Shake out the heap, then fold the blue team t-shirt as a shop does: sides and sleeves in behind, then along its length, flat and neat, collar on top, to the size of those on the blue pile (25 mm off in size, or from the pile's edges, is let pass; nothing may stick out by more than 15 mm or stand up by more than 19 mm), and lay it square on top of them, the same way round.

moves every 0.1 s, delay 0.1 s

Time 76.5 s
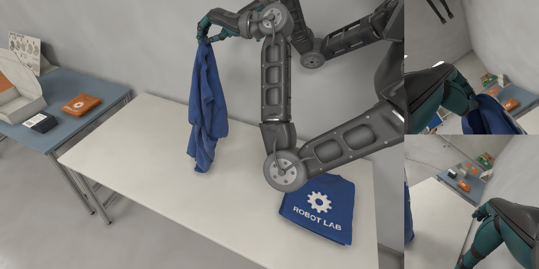C544 R541584483500600501410500544096t515488623i521606624m504606625r487607622e619604487 L503567425445577533566564461000t516460623i520445625m504447624r488451622e553609335

R500523500e501523500 L500523500e500523500
R500526500e503524499 L500526500e502524498
R500525500e503523499 L500525500e502523498
R500524500e502522500 L500523500e501522499
R500522500e500522500 L500521500e500522500
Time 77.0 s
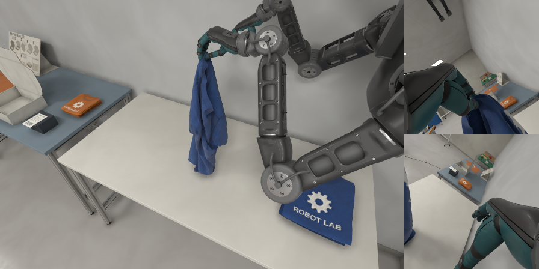C544 R541597483500600501410500544096t515488623i521606624m504606625r487607622e620618487 L503580425445577533566564461000t516460623i520445625m504447624r488451622e554624334

R500521500e499522500 L500521500e500522500
R500521500e499521500 L500521500e500521500
R499522500e500521500 L500521500e500521500
R500521500e500521500 L500521500e500521500
R500521500e500521500 L500521500e500521500
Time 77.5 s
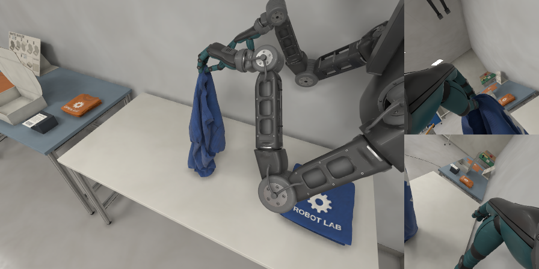C544 R541608483500600501410500544096t515488623i521606624m504606625r487607622e620628487 L502591425445577533566564461000t516460623i520445625m504447624r488451622e554633334

R500520500e500521500 L500520500e500521500
R500520500e499521500 L500520500e500520501
R500521500e500521500 L500521500e500521500
R500521500e500521500 L500521500e500521500
R500520500e500521500 L500520500e499520501
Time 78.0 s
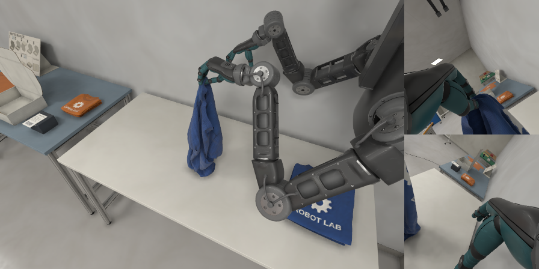C544 R541619483500600501410500544096t515488623i521606624m504606625r487607622e620639487 L502602425445577533566564461000t516460623i520445625m504447624r488451622e554644334

R500521500e500521500 L500520500e500521500
R500520500e500521500 L500520500e500521501
R500521500e500521500 L501521500e500521500
R500521500e500521500 L500521500e500521500
R500520500e499521500 L500520500e499520501
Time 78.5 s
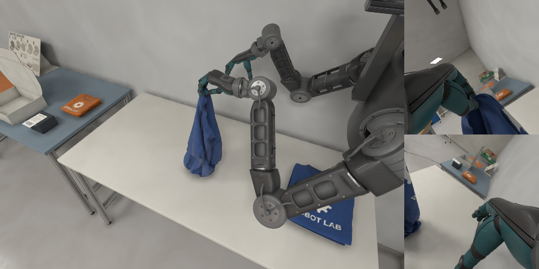C544 R541631483500600501410500544096t515488623i521606624m504606625r487607622e620652487 L503614425445577533566564461000t516460623i520445625m504447624r488451622e554658334

R500521500e500521500 L500521500e500521500
R499521500e500521500 L500520500e500521500
R500522500e500521500 L500521500e500521500
R500521500e500521500 L500520500e499521501
R500520500e500521500 L500520500e499521500
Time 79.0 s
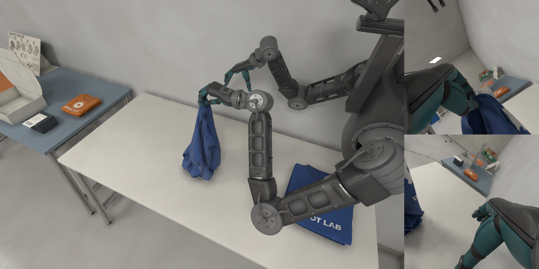C544 R541641483500600501410500544096t515488623i521606624m504606625r487607622e620661487 L503624425445577533566564461000t516460623i520445625m504447624r488451622e554667334

R500520500e500521500 L500521500e500521500
R500521500e500521500 L500521500e500521500
R500519500e499520500 L500519500e499520501
R500515500e496517501 L500514500e497518503
R500510500e497513501 L500510500e497513503
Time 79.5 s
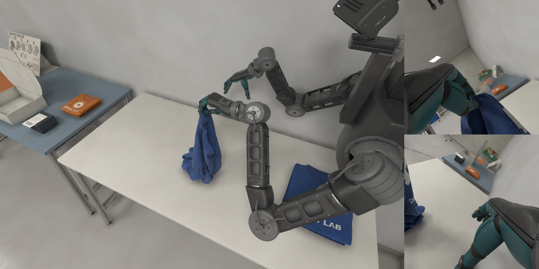C544 R541653483500600501410500544096t515488623i521606624m504606625r487607622e619674487 L503636425445577533566564461000t516460623i520445625m504447624r488451622e553679335

R500506500e499507500 L500506500e499507501
L500503500e501502500
hold
hold
hold
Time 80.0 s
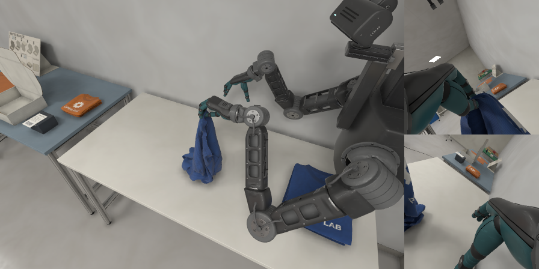C544 R541655483500600501410500544096t515488623i521606624m504606625r487607622e619676487 L503638425445577533566564461000t516460623i520445625m504447624r488451622e553681335

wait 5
B501500500
B507500500
B518500500
B530500500
B540500500
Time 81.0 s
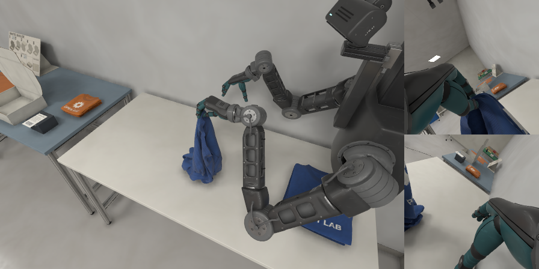C544 R536655485500600501410500544096t515488623i521606624m504606625r487607622e613676490 L497639428445577533566564461000t516460623i520445625m504447624r488451622e547681338

B549500500
B557500500
B562500500
B566500501
B568499501
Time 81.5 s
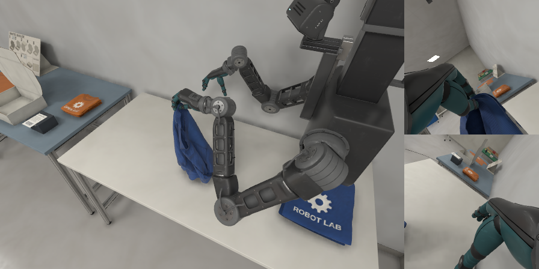C544 R508655499500600501410500544096t515488623i521606624m504606625r487607622e586676503 L469638441445577533566564461000t516460623i520445625m504447624r488451622e520681351

B568499500
B565500500
B561500500
B554500500
B547500500
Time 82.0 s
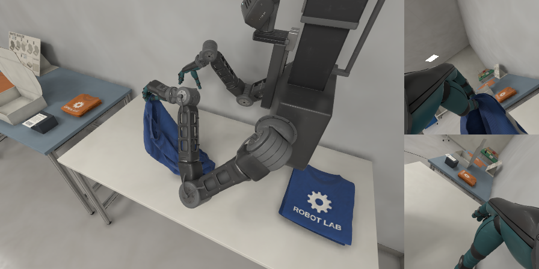C544 R477655514500600501410500544096t515488623i521606624m504606625r487607622e555676518 L439638456445577533566564461000t516460623i520445625m504447624r488451622e490681366

B538500500
B528500500
B516500500
hold
hold
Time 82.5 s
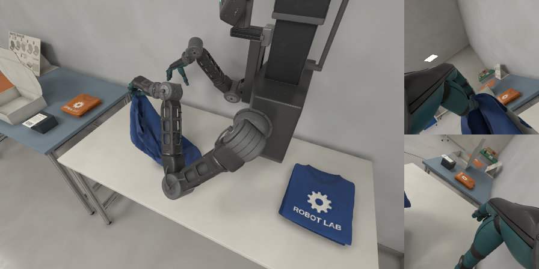C544 R465655519500600501410500544096t515488623i521606624m504606625r487607622e544676524 L427638462445577533566564461000t516460623i520445625m504447624r488451622e478681372

hold
hold
hold
hold
hold
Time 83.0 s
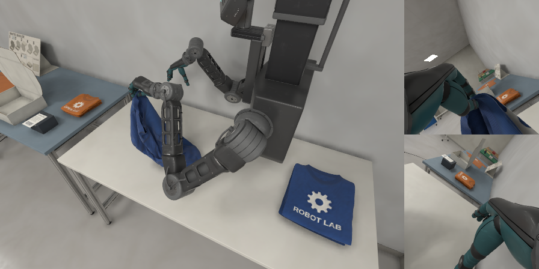C544 R466655519500600501410500544096t515488623i521606624m504606625r487607622e544676524 L428638461445577533566564461000t516460623i520445625m504447624r488451622e478681371

hold
hold
hold
hold
hold
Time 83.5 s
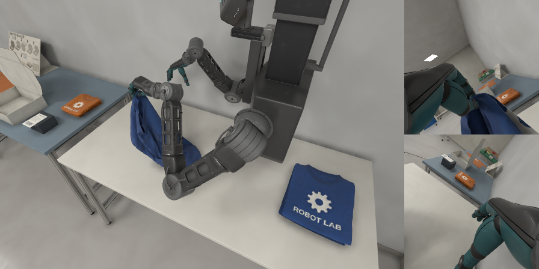C544 R466655519500600501410500544096t515488623i521606624m504606625r487607622e544676524 L427638461445577533566564461000t516460623i520445625m504447624r488451622e478681371

hold
hold
hold
hold
hold
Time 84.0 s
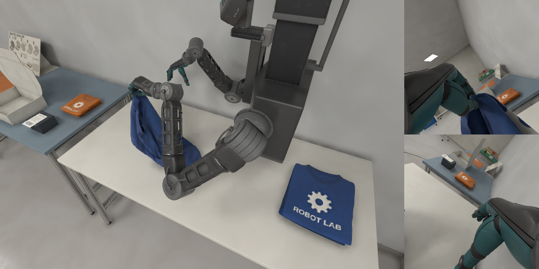C544 R466655519500600501410500544096t515488623i521606624m504606625r487607622e544676524 L427638461445577533566564461000t516460623i520445625m504447624r488451622e478681371

hold
hold
hold
hold
hold
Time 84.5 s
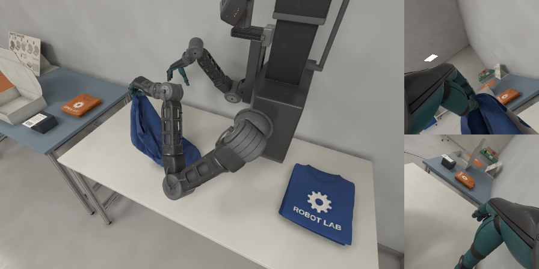C544 R466655519500600501410500544096t515488623i521606624m504606625r487607622e544676524 L427638461445577533566564461000t516460623i520445625m504447624r488451622e478681371

hold
hold
hold
hold
hold
hold
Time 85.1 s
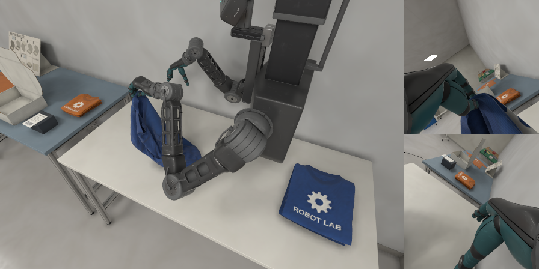C544 R466655519500600501410500544096t515488623i521606624m504606625r487607622e544676524 L427638461445577533566564461000t516460623i520445625m504447624r488451622e478681371

hold
hold
hold
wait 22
L492515506499500498500
L484530512498499496500
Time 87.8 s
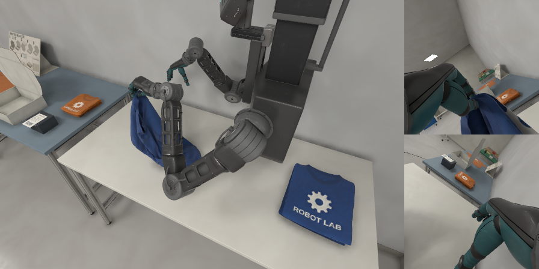C544 R466655519500600501410500544096t515488623i521606624m504606625r487607622e544676524 L427639461445577533566564461000t516460623i520445625m504447624r488451622e478681371

L480537515497499495500
L480535515497499495500
L480536514497499495500
L481536514497499495500
L481536514497500495500
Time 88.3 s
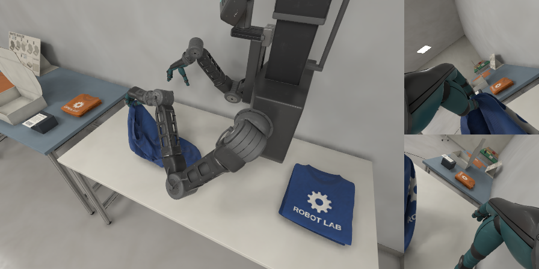C544 R466655519500600501410500544096t515488623i521606624m504606625r487607622e544676524 L417658469452583527572555459000t516460623i520445625m504447624r488451622e481683373

L481536515497500495500
L480536514497499495500e498498508
L480536514497499495500
L480536514497499495500
L482535514498499496500
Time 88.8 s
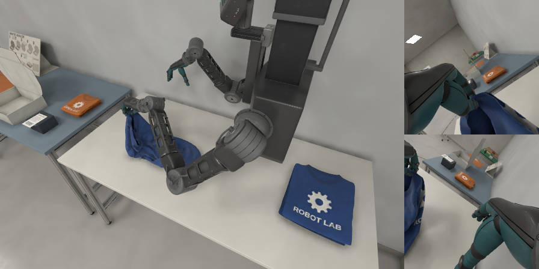C544 R466655519500600501410500544096t515488623i521606624m504606625r487607622e544676524 L406680476461590521578545457000t516460623i520445625m504447624r488451622e481683379

L487530511498499496500e494493506
L491525507498500496500e490490500
L491524505498499496500e492492502
L492529507498499495500e493493505
L492534509497499494500e491491508
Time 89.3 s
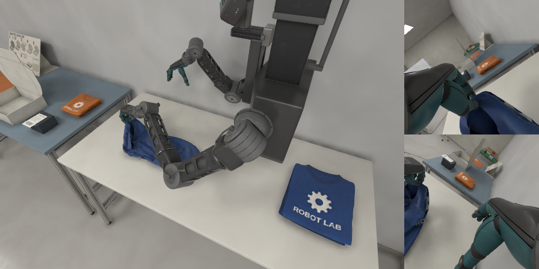C544 R466655519500600501410500544096t515488623i521606624m504606625r487607622e544676524 L401694480467593518582538457000t516460623i520445625m504447624r488451622e478680381

L489536508496499494500e494491512
L489536508496499493500e498493518
L490536509497498493500e500493521
L491535509497498494500
L491532507497499495500
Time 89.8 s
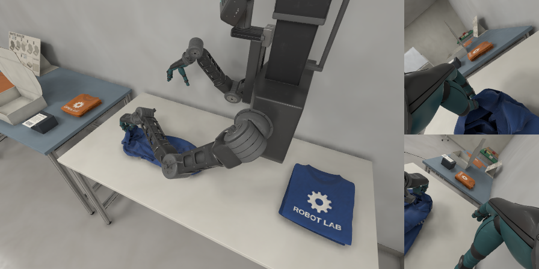C544 R466655519500600501410500544096t515488623i521606624m504606625r487607622e544676524 L396713484478597511587525457000t516460623i520445625m504447624r488451622e475675389

L492527506498499495500
L494522505499499496500
L497512503499500498500
hold
hold
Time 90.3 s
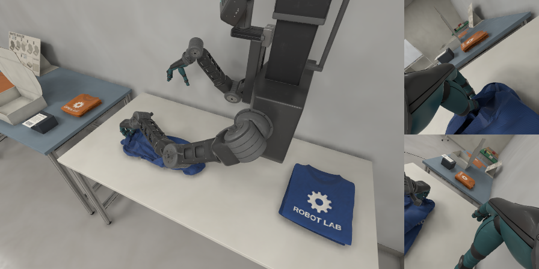C544 R466655519500600501410500544096t515488623i521606624m504606625r487607622e544676524 L393724486484598507589517457000t516459623i520445625m504447624r488451622e475671398

hold
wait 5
Lt502475488i500515493m500502498r499495501
Lt500500498i501495499m500488501r499482501
Lt499522501i501483500m500480501r499472500
Lt499528501i501477500m500477501r501479500
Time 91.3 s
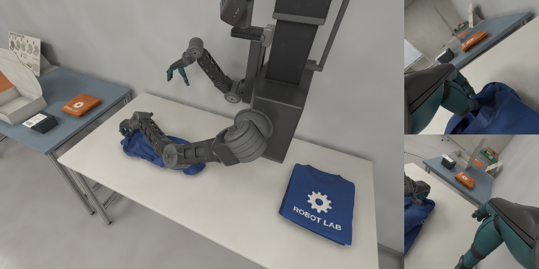C544 R466655519500600501410500544096t515488623i521606624m504606625r487607622e544676524 L393724486484598507589517457011t516463623i520439625m504436625r487434623e475671398

Lt499525502i501480501r501490499
Lt500510500i500490500r501494499
Li500498500r500496499
hold
hold
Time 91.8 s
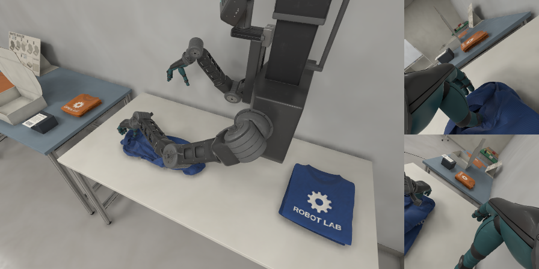C544 R466655519500600501410500544096t515488623i521606624m504606625r487607622e544676524 L393724486484598507589517457050t515486624i521421625m504421625r488420621e475671398

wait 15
L501488497
L504476494
L505470492
L506471492
L505471493
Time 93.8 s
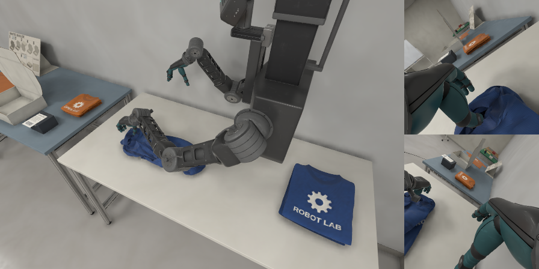C544 R466655519500600501410500544096t515488623i521606624m504606625r487607622e544676524 L395715484484598508589518457050t515486624i521421625m504421625r488420621e474673393

L506471493
L509474490
L512476485499500499500e496502482
L516475480499500498500
L519469477499500498500
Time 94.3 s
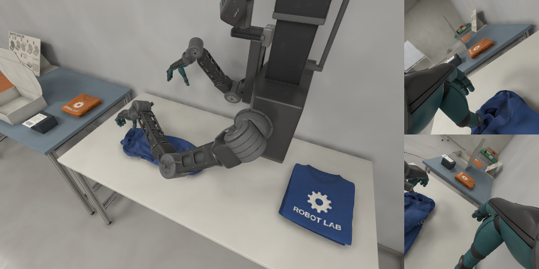C544 R466655519500600501410500544096t515488623i521606624m504606625r487607622e544676524 L400700478485599507589517457050t515486624i521421625m504421625r488420621e473674385

L521465474499500498500
L523463473499500498500
L524461472498500497500
L524461472498500497500
L522463473
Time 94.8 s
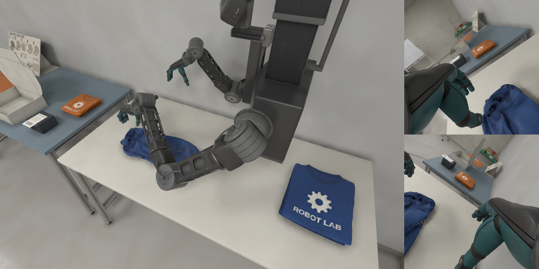C544 R466655519500600501410500544096t515488623i521606624m504606625r487607622e544676524 L412681464489599505589513457050t515486624i521421625m504421625r488420621e472674374

L520467475499500498500
L518472479499500497500e494493491
L513477484
L507487491499500499500
hold
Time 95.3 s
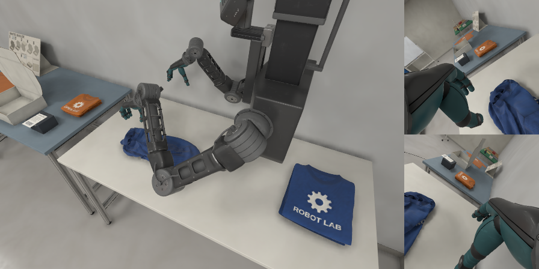C544 R466655519500600501410500544096t515488623i521606624m504606625r487607622e544676524 L421666453491600504590510457050t515486624i521421625m504421625r488420621e470672369

hold
hold
L500500500
Le507507509
Le514515518
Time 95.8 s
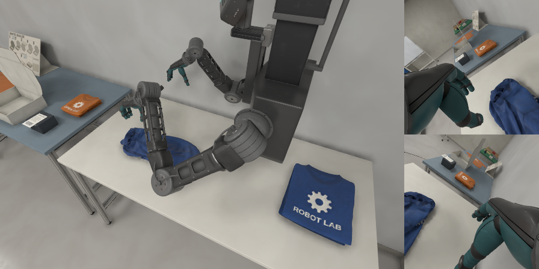C544 R466655519500600501410500544096t515488623i521606624m504606625r487607622e544676524 L421666453492600504590509457050t515486624i521421625m504421625r488420621e470673371

Le518518523
L500500500e519516524
L499500499e519514524
Le514509517
hold
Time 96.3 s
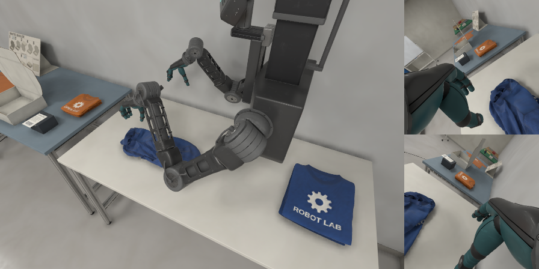C544 R466655519500600501410500544096t515488623i521606624m504606625r487607622e544676524 L421666453492600504590509457050t515486624i521421625m504421625r488420621e479681382

hold
hold
hold
hold
B502500500
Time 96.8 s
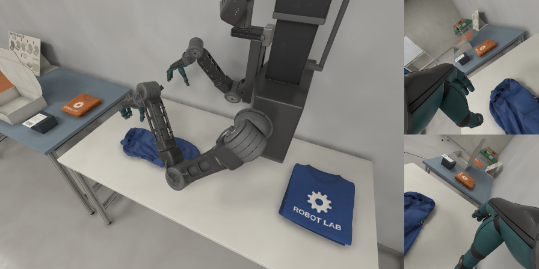C544 R466655519500600501410500544096t515488623i521606624m504606625r487607622e544676524 L421666453492600504590509457050t515486624i521421625m504421625r488420621e480681382

B509500500
B519500500
B529500500
B538499500
B545499500
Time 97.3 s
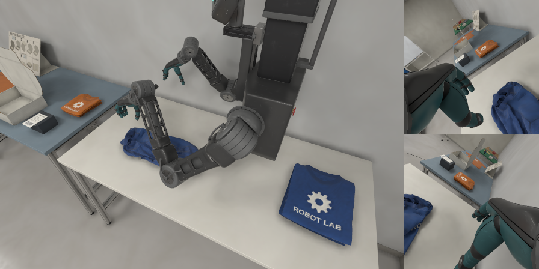C544 R456655524500600501410500544096t515488623i521606624m504606625r487607622e534676529 L411666458492600504590509457050t515486624i521421625m504421625r488420621e470681387

B552500500
B557500500
B563500500
B567500500
B569500500
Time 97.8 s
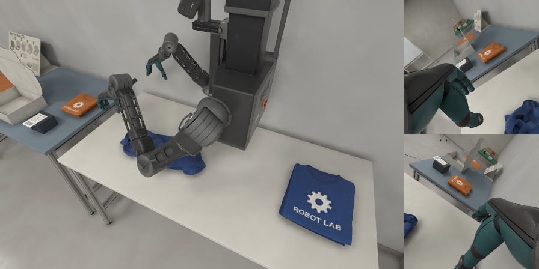C544 R431655536500600501410500544096t515488623i521606624m504606625r487607622e512676539 L387666470492600504590509457050t515486624i521421625m504421625r488420621e448681398

B570500500
B571499500
B571499500
B568500500
B565500501
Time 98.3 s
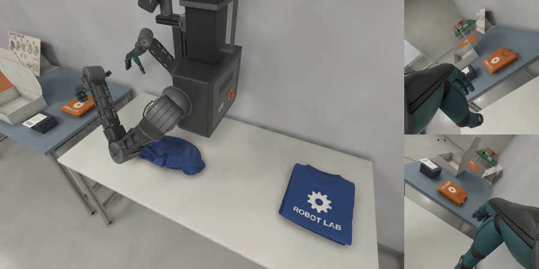C544 R397655553500600501410500544096t515488623i521606624m504606625r487607622e479676556 L353666487492600504590509457050t515486624i521421625m504421625r488420621e414681414

B560500501
B554500500
B548500500
B541500500
B533499500
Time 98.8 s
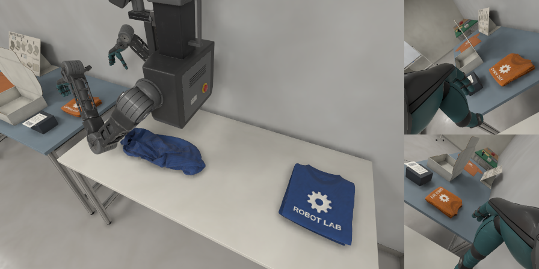C544 R370655565500600501410500544096t515488623i521606624m504606625r487607622e451676569 L326665499492600504590509457050t515486624i521421625m504421625r488420621e386681428

B524499500
B515500500
hold
B501500502
B499500505
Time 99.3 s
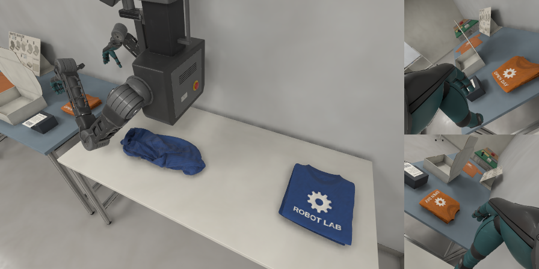C544 R362655569500600501410500543096t515488623i521606624m504606625r487607622e440676574 L318666503492600504590509457050t515486624i521421625m504421625r488420621e376681433

B500500509
B500500513
B501500517
B501500520
B500500524
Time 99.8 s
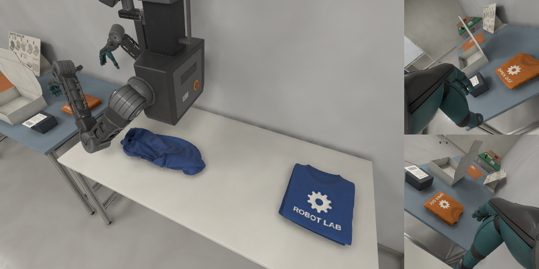C544 R357655564500600501408500539096t515488623i521606624m504606625r487607622e435676573 L316666495492600503592509462050t515486624i521421625m504421625r488420621e378681428

B500500528
B500500531
B500500535
B500500538
B500500542
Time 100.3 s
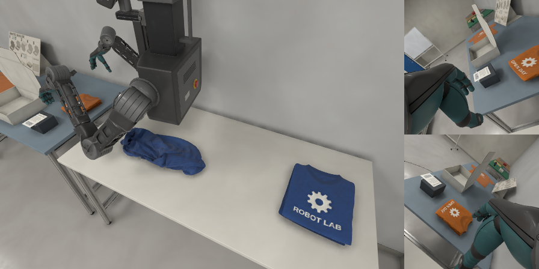C544 R348655552500600501404500529096t515488623i521606624m504606625r487607622e426676569 L315666480491600503595509471050t515486624i521421625m504421625r488420621e383681420

B500500545
B500500548
B500500551
B500500555
B500500558
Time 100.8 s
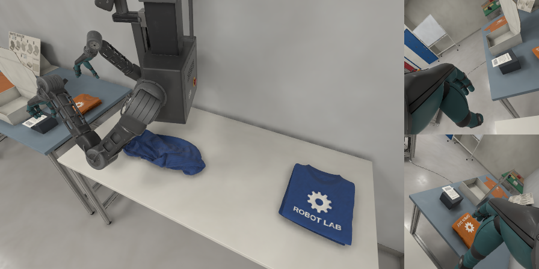C544 R335655527500600501400500510096t515488623i521606624m504606625r487607622e406676559 L316666450491600501599509491050t515486624i521421625m504421625r488420621e395681404

B500500561
B500500563
B500500566
B500500568
B500500571
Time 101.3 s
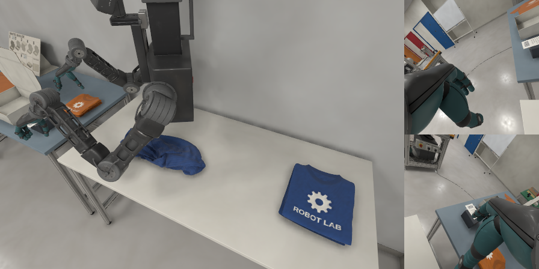C544 R326655498500600501401500488096t515488623i521606624m504606625r487607622e391676546 L324666419491600499599509512050t515486624i521421625m504421625r488420621e409681392

B500500573
B500500576
B500500578
B500500579
B500500581
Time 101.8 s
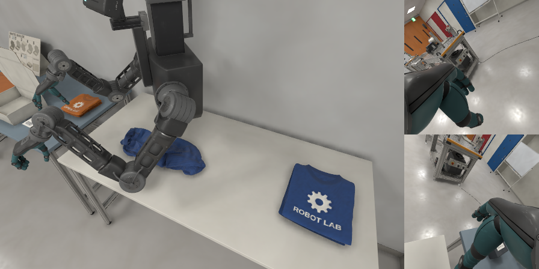C544 R324655459500600501408500461096t515488623i521606624m504606625r487607622e373676523 L344666382492600496592509539050t515486624i521421625m504421625r488420621e433681380

B500500583
B500500584
B500500585
B500500586
B500500587
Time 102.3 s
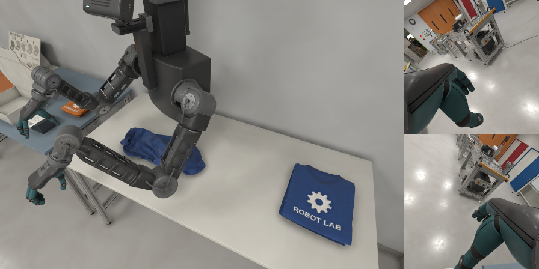C544 R334655416500600501424500435096t515488623i521606624m504606625r487607622e362676493 L377666349493600494575509565050t515486624i521421625m504421625r488420621e462681375

B500500588
B500500589
B500500590
B500500590
B500500590
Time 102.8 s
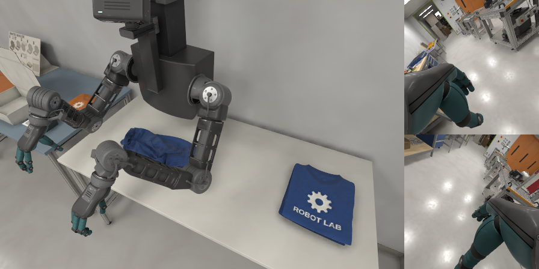C544 R363655373499600501452500412096t515488623i521606624m504606625r487607622e361676451 L426666326496600492547509588050t515486624i521421625m504421625r488420621e500681381

B500500590
B500500590
B500500590
B500500589
B500500589
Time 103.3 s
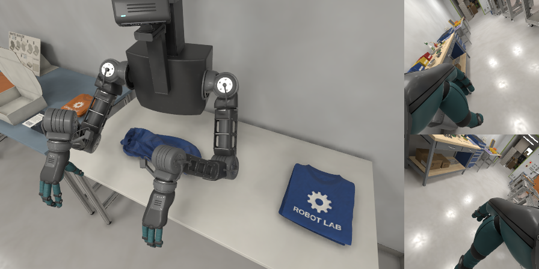C544 R396655347499600500481500402096t515488623i521606624m504606625r487607622e370676425 L471666321498600491519509598050t515486624i521421625m504421625r488420621e522681393

B500500588
B500500587
B500500585
B500500584
B500500583
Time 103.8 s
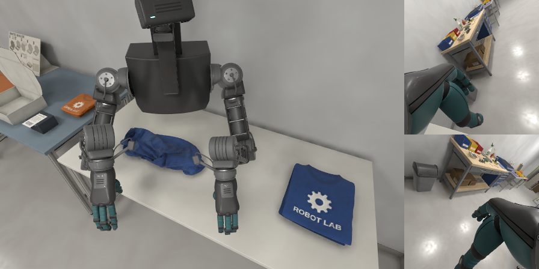C544 R444655331499600500516500401096t515488623i521606624m504606625r487607622e395676392 L523666332501600491484509598050t515486624i521421625m504421625r488420621e548681421

B500500582
B500500580
B500500578
B500500576
B500500574
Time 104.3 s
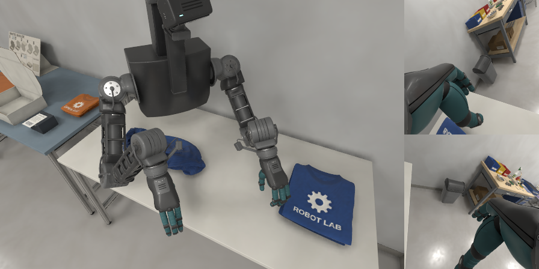C544 R486655331499600500544500410096t515488623i521606624m504606625r487607622e421676375 L561666356504600492456509589050t515486624i521421625m504421625r488420621e559681447

B500500572
B500500570
B500500567
B500500564
B500500561
